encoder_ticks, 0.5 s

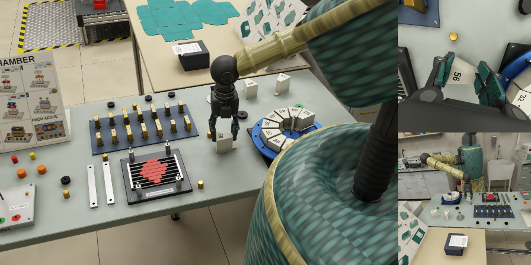R joints 113 44 55 115 98 67 -89, 665 -181 61, 0 0 -100, -46 -89 0, 52. Torso joints 648. Base. Camera -159 391 899, 66 -39 -64, -51 -86 -1
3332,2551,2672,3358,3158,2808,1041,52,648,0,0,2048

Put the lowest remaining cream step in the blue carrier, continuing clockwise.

3421,2616,2678,3395,3219,2875,1281,42,649,0,0,2048
